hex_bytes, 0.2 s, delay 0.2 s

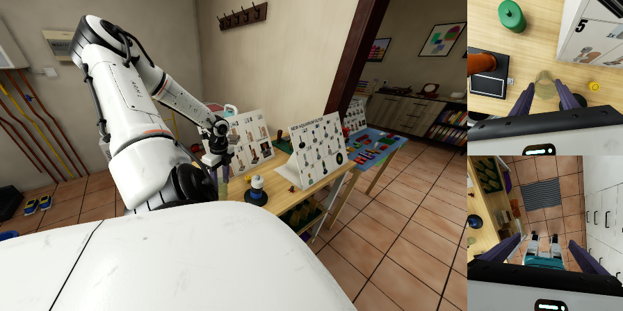R 283 150 20, 0 100 0, 23 0 -97, 128. L -53 449 482, 0 100 0, 59 0 81, 56. Base. Head 77 32. Camera 523, 0 53 84, 100 0 0

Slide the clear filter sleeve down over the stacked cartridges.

8008008008008008000007FF8017B07FE7FE7E49A3800800800800800
